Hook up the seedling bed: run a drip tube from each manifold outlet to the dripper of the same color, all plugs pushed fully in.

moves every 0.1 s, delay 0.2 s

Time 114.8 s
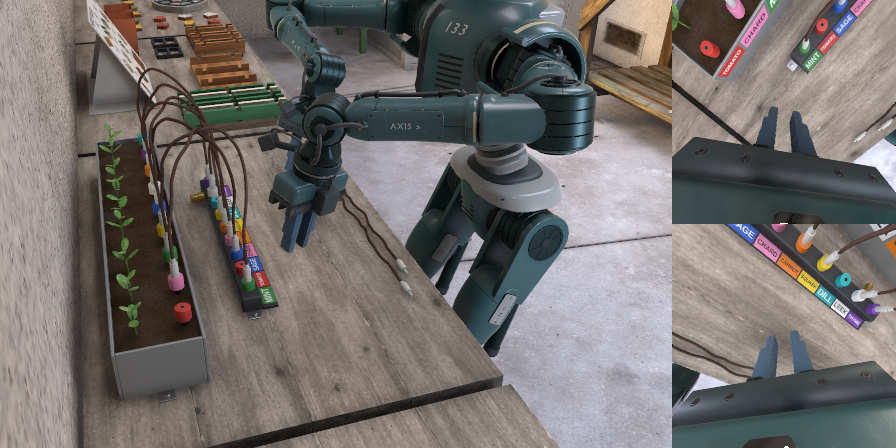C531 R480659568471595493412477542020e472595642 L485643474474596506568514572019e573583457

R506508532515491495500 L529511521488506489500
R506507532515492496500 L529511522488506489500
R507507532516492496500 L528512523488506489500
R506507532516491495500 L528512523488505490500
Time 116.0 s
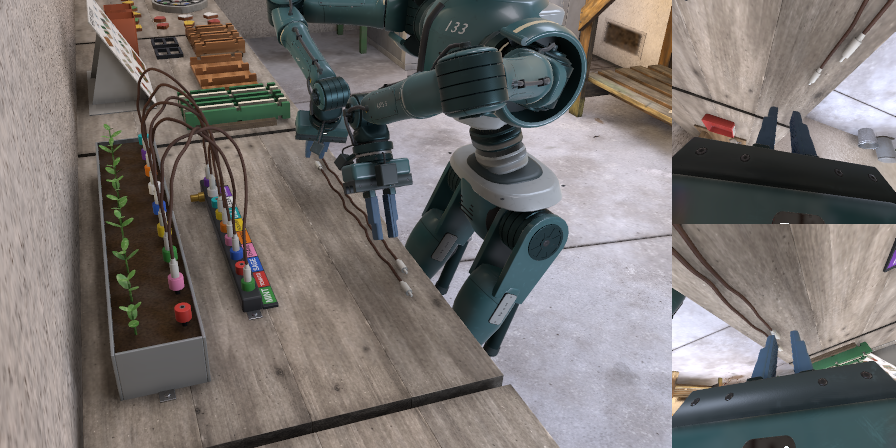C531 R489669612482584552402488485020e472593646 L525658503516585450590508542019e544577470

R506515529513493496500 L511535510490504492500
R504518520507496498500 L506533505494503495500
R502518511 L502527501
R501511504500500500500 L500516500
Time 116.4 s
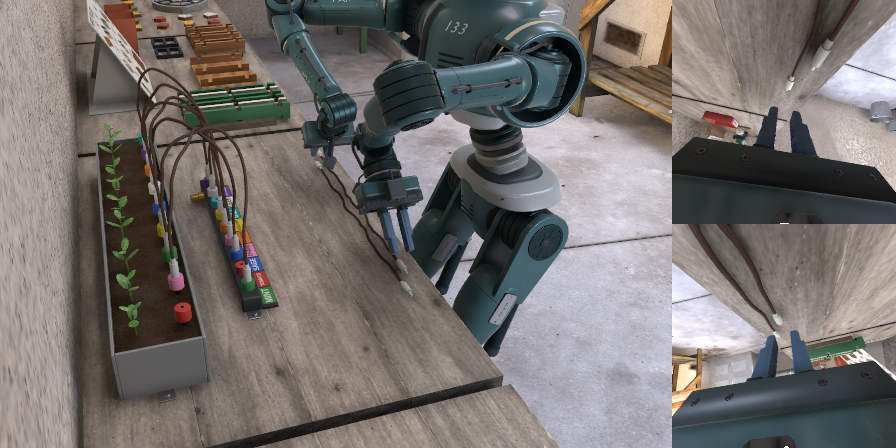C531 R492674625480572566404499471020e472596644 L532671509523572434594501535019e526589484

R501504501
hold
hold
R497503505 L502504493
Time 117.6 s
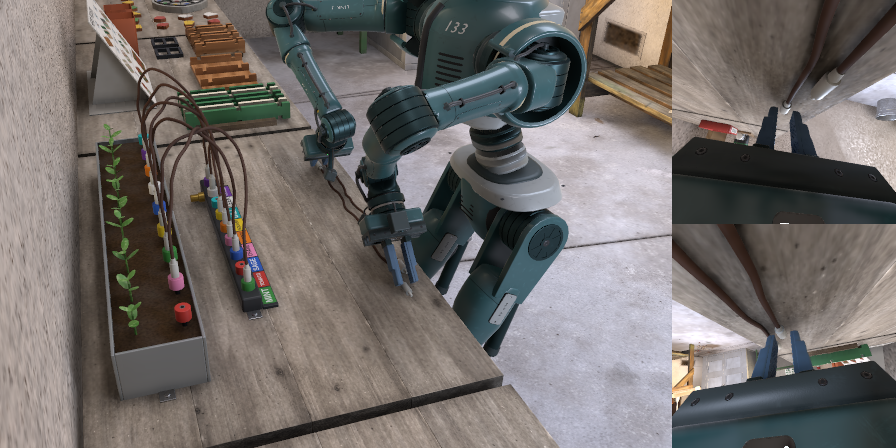C531 R490684632478571567405500469020e473601648 L534683504523570433594500533019e526596484

R499500499 L500505500
R499504499 L500504500
R500507500 L500503500
R500507500 L500503500
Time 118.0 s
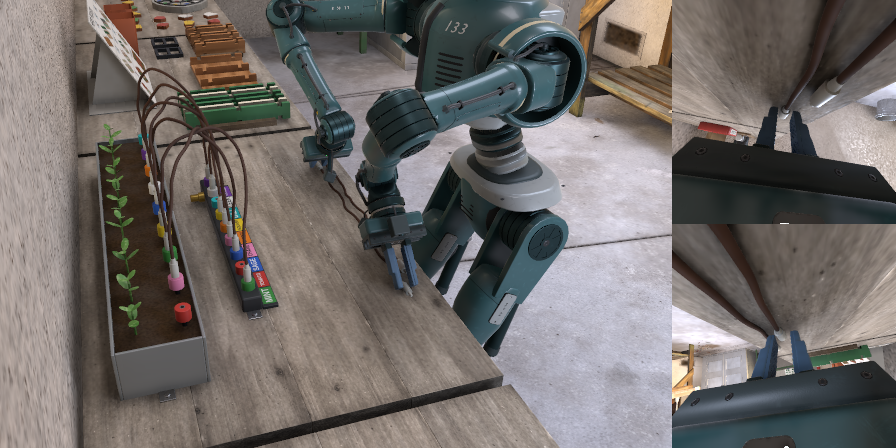C531 R490684632478571567405500469020e473601648 L534685504523571433594500533019e525598484

R500505500 L500504500
L500505500
R500505500
hold
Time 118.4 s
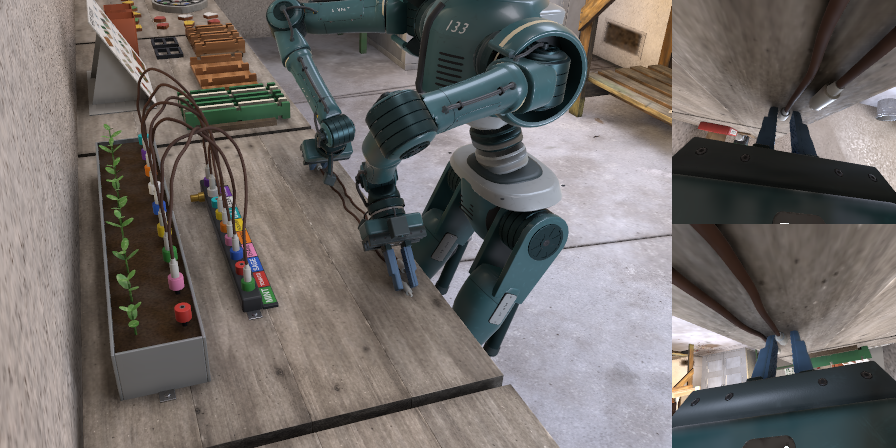C531 R490686632478570568405500469020e473602647 L534685504523570433594500533019e525598484

hold
R500505500499500500481 L500505500502500500481
hold
hold
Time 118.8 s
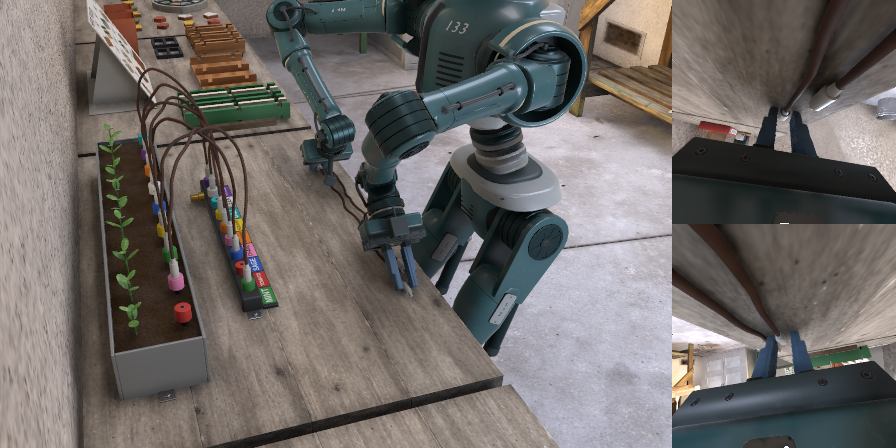C531 R490686632478570568405500469019e473602647 L534685504524570432594500533019e525599485

hold
hold
hold
R497497499495501499500 L499496499504500502500
R495488499491502498500 L497487499507498504500
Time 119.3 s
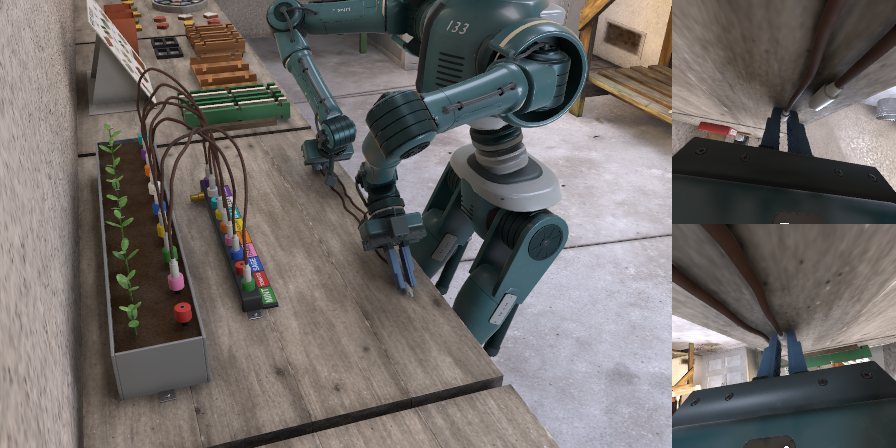C531 R490686632478570568405500469011e473603647 L534685504523570433594500533011e525598484

R494480499487503498500 L495480499511496506500e527482470
R494478498484504498500 L494478498514495509500e538485464
R491481496482505499500 L491481497514495511500e542487464
R489484495482506500500 L487483497514495511500e544494468
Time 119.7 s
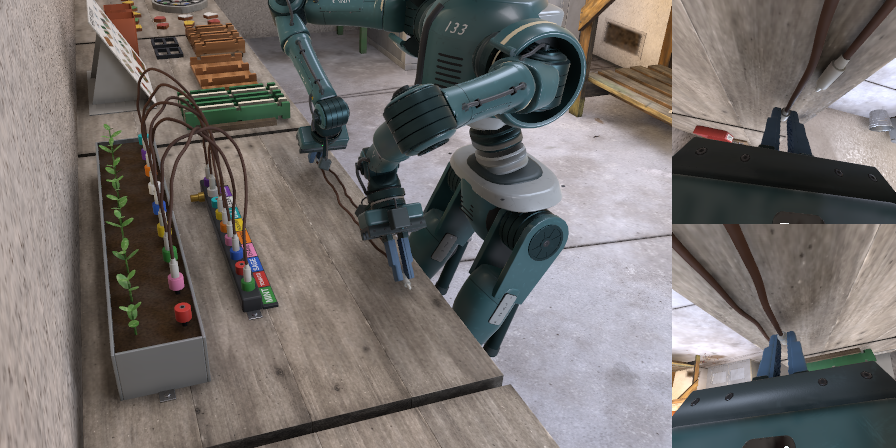C531 R488681632481578560404499472011e474597656 L533681504521578441593502536011e531593477

R487487495483506500500 L485487497513494511500e542499473
R484488493483505501500 L484489496513494513500e540497479
R483492492482505501500 L482492496512494513500
R482495491482505502500 L480494496512494513500
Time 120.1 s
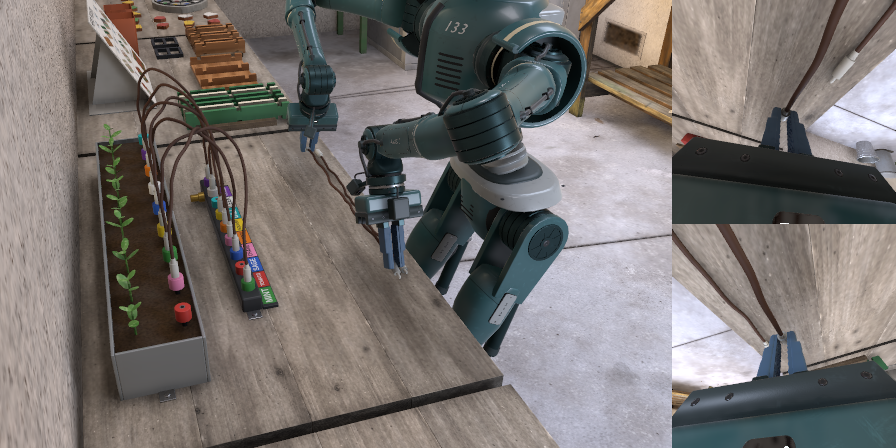C531 R483673629486593535402493482011e480589674 L527672503509592463589510545011e550590464

R480497491483506502500 L478497497512493513500
R479497490483506502500 L477500498512493514500
R477496490482505502500 L474500502511493514500
R475494491482505503500 L471500506511493514500
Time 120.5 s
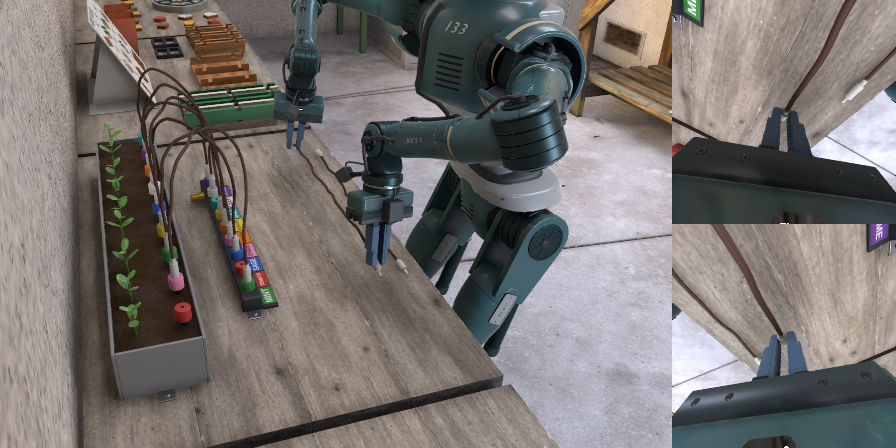C531 R475671625486598511401487493011e488589687 L518670501493598480581518556010e565590458

R472491492483506503500 L468499511512493514500
R471488492483506503500e514500514 L468499514512493513500
R471484495483506502500e513499511 L467497517511493513500
R470481498483506502500 L467497519511492513500
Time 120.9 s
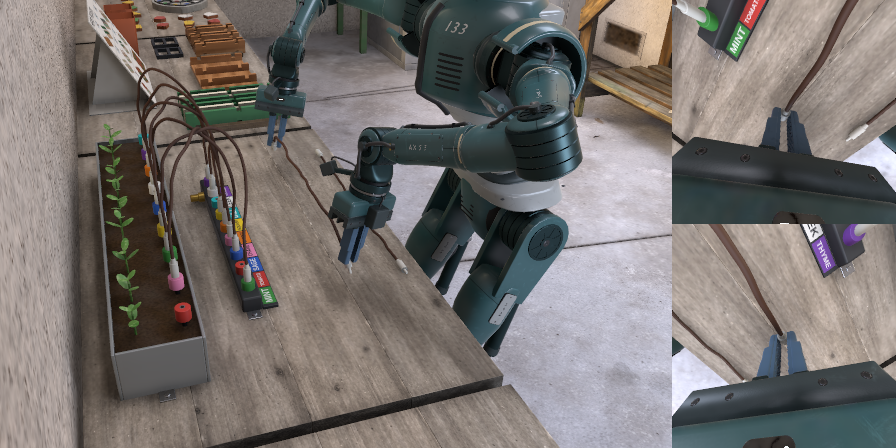C531 R465668622482598489402483504011e495592695 L506670504476597493571523566010e569593456

R470478500484506502500 L468496524512491513500
R471476501484506501500 L468495528512490512500e480506506
R471473503484507501500 L470494533511490512500
R471471505485508501500 L471494538511489511500
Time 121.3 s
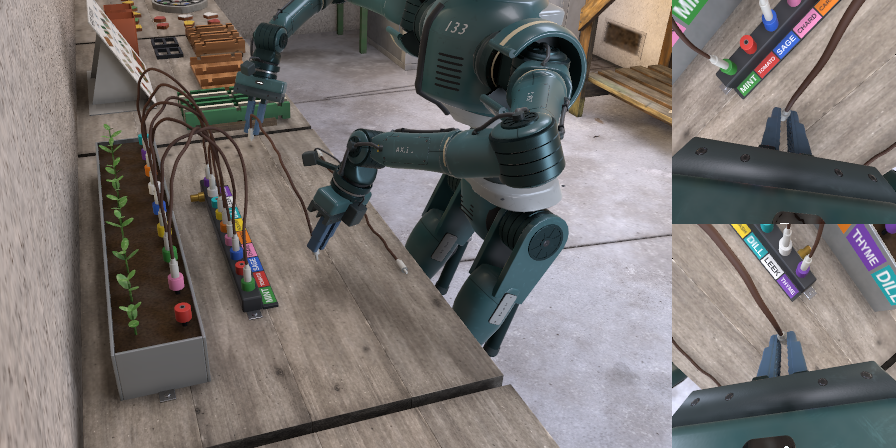C531 R450658620477591465403483519011e501592701 L491668514456589506556522580010e565596457

R468472504486509500500 L471493543511488510500
R463475502486509499500 L470492546511488509500
R458482500488508499500 L469492546510488507500e460516526
R455488498490508499500 L470492546509488506500e458514533
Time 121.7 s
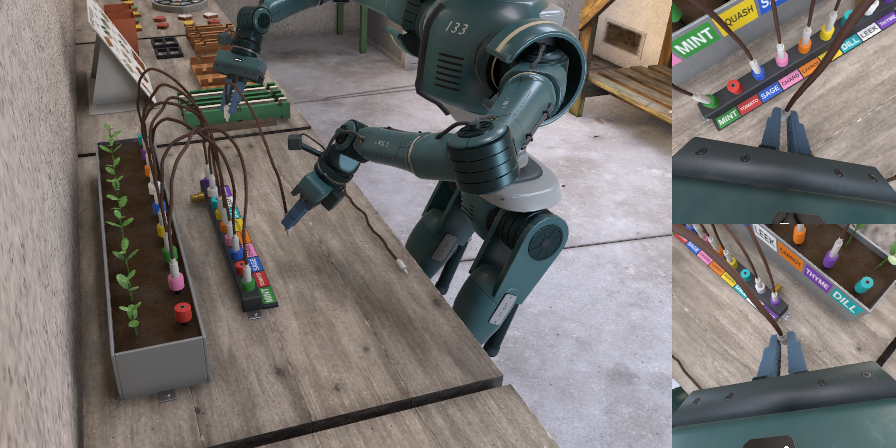C531 R437646622471581449407488534011e504592703 L477665531441580511538516591010e552601463

R454495496492509499500 L470492546508488505500e460514536
R454498494493510499500 L470492546507488504500e461514542
R454500494494509499500 L469493545506488503500e464511545
R454501494495509500500 L468493543505489503500e468508547
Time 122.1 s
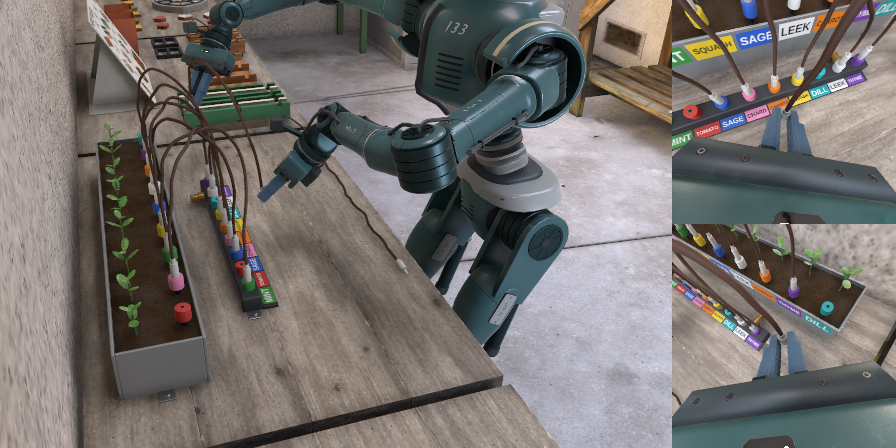C531 R417642621466574442412496547011e497592697 L464662551433573509520506598010e534608476

R455504494497507500500 L464497536503491502500e473506546
R459509494499505500500 L461501528501493501500e479504542
R469515495 L465508515501496500500
R481519497 L472513505500499500500
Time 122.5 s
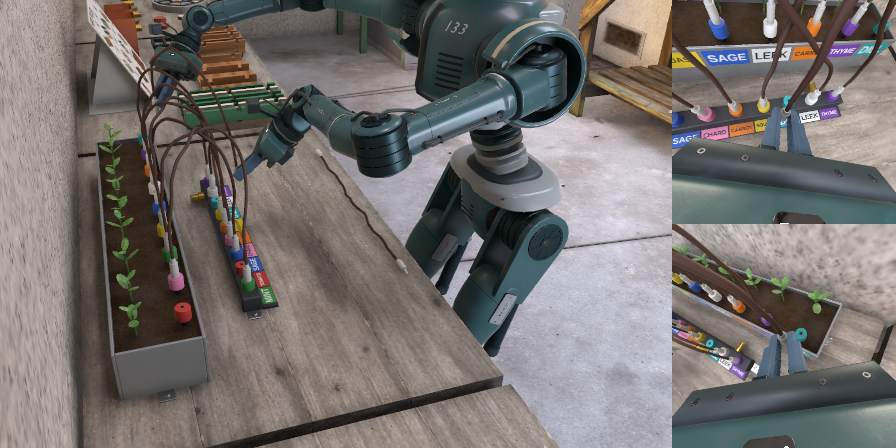C531 R397643619460570441417500556011e487593685 L449660568430571503504500600010e519612496

R492517499 L484514499
R498511500 L494512499
R500505500
L500502499
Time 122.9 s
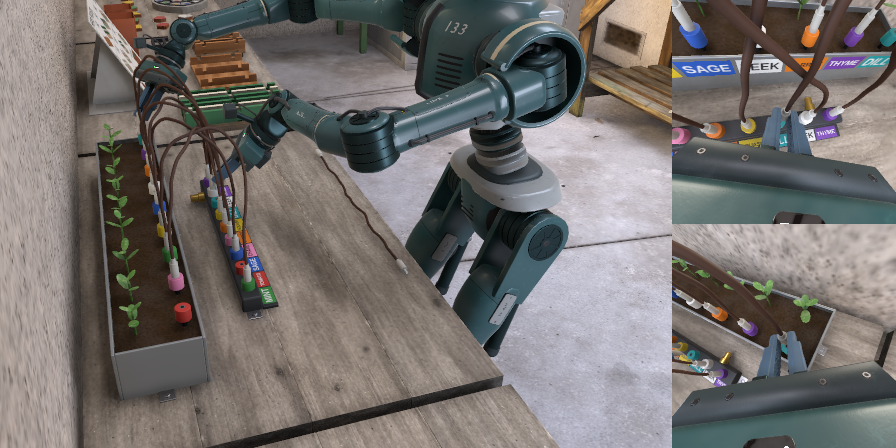C531 R390650618459571442418500558011e481598676 L439665571430571501502500600010e516614506

hold
hold
hold
hold
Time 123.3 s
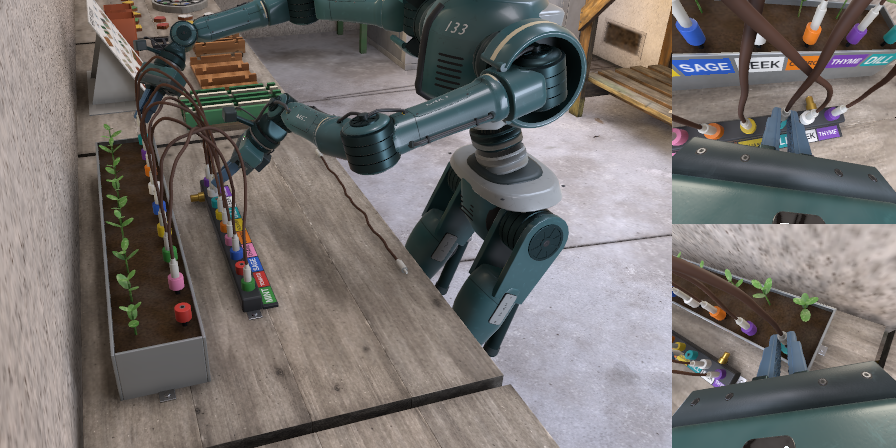C531 R390651618459570442418500558011e481599676 L438666571429571502502500600010e516615506

hold
R501501501 L501502500
R501502501 L501504499
R501505500 L500507499
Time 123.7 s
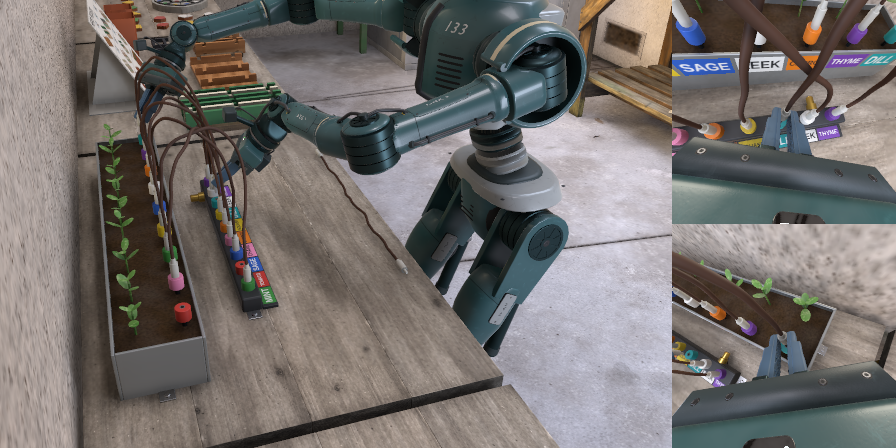C531 R390651618459571442418500558011e481599676 L438666571429571501502500600010e516615506

R501508500e499500499 L500509500
R500511500 L500511501
R500511500 L500511500
R500508500 L501508500
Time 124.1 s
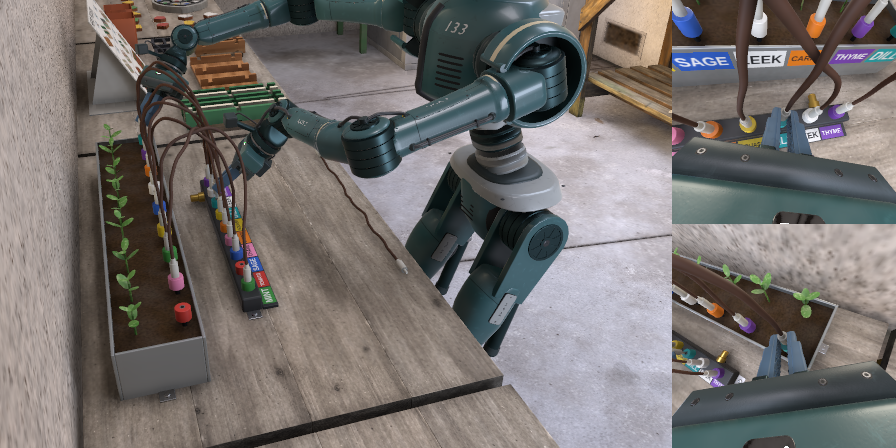C531 R390653618459571442418500558011e481599676 L439669571430571501502500600010e516617506

hold
hold
hold
R500512500502500498500 L500509500500500497500
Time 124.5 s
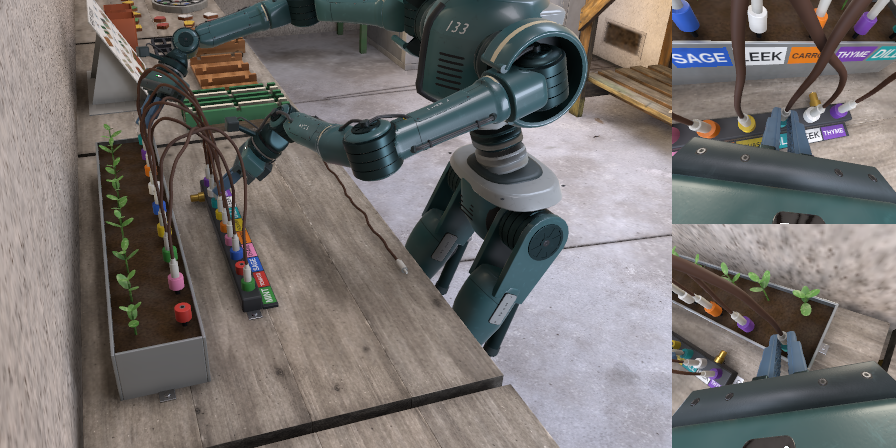C531 R390654618458570442418500558011e481600676 L439671571428570501502500600010e517619507

R500516500 L501513500500500496500
R500521500503500498500 L501518500
R500525500503499497500 L501522500500500496500e500504504
R500528500 L501523500500500495500
R500530500504499496500 L501524500
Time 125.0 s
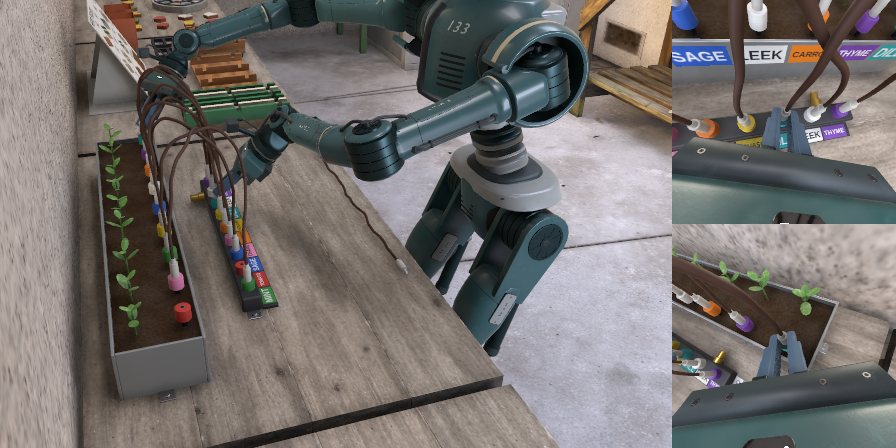C531 R390655618458570442419499558011e481601675 L439672571429570501502500600010e517619507

R500530500
R495506500500500499500 L496504500500500499500
hold
hold
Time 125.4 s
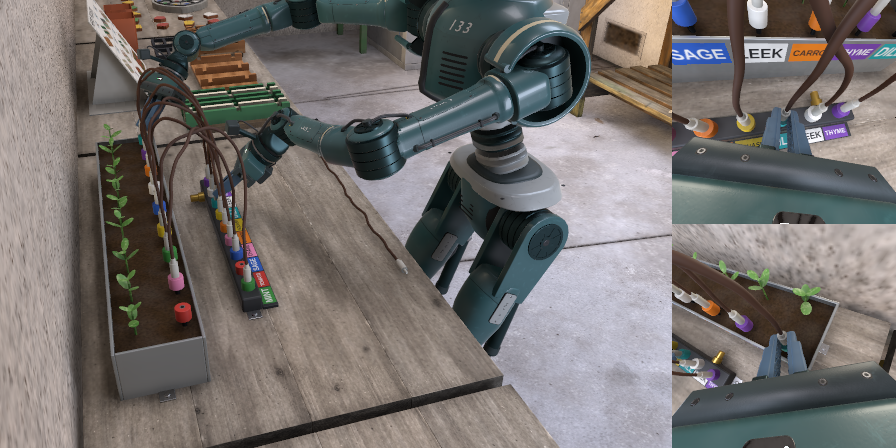C531 R390656618458570442419499558011e480602674 L439672571428569501502500600010e516619508

L496504500
hold
hold
R496506500501501500500
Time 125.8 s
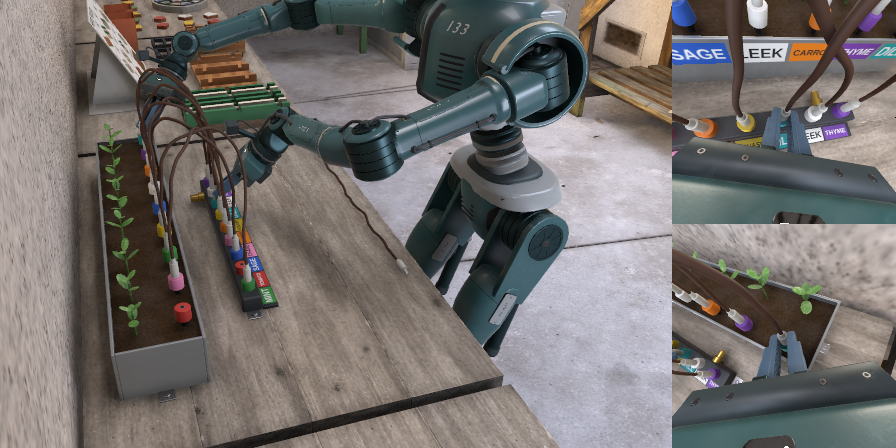C531 R390656618459570441418500557011e481602675 L439672571429570501502500600010e516619507

R496511501502501500500
R496517501503501499500
R496523501
R496528501
R496531501504500498500
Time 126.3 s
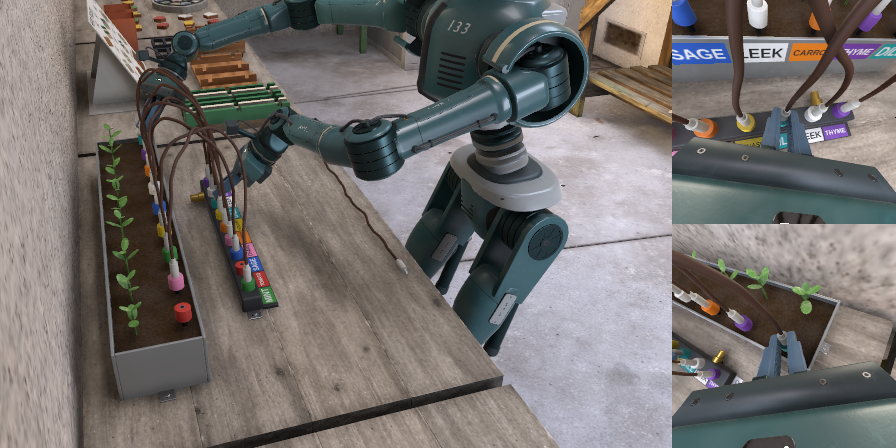C531 R390656618459570442418500558011e480602674 L439672571429570501502500600010e516619508

R496531502
hold
R496523501504501498500
R496513501503501499500e498497498
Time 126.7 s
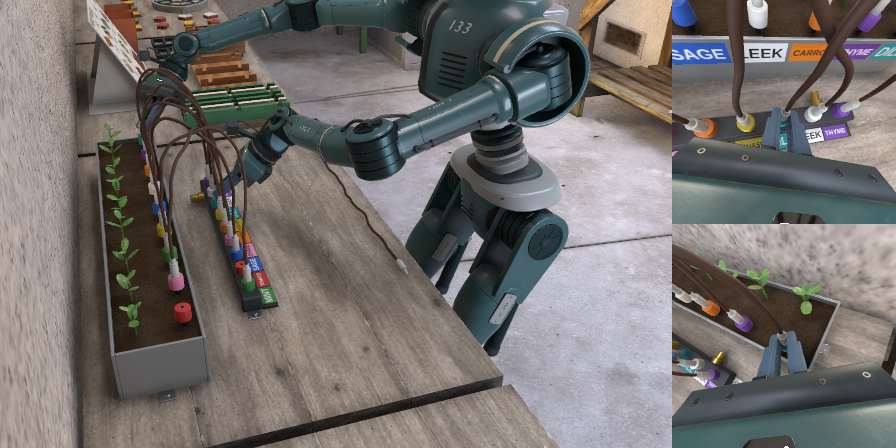C531 R390656618458569441418500558011e480604674 L439672571428570501502500600010e516619508

R496508501502500499500
R496504500501500499500
R496503500
hold
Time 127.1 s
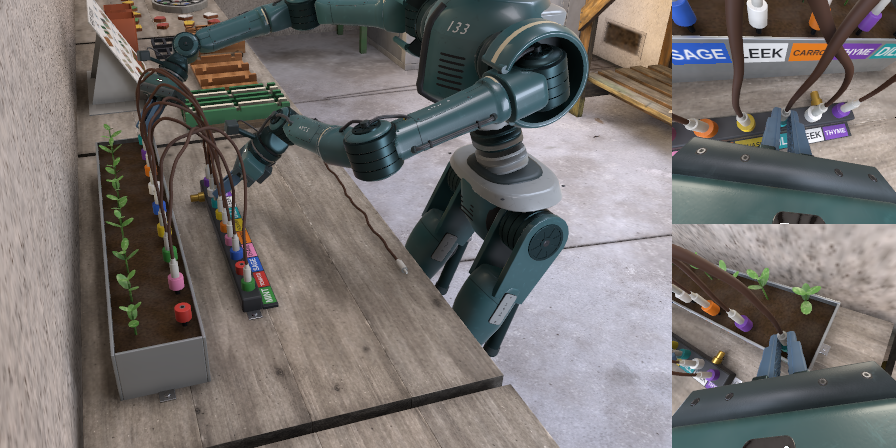C531 R390656618458569441418500558011e481602675 L439672571429570501502500600010e516619508

R496503500501501500500
hold
R496503501501501500510 L496504500500500500510
R496503501501501500508 L496504500500500500509
hold
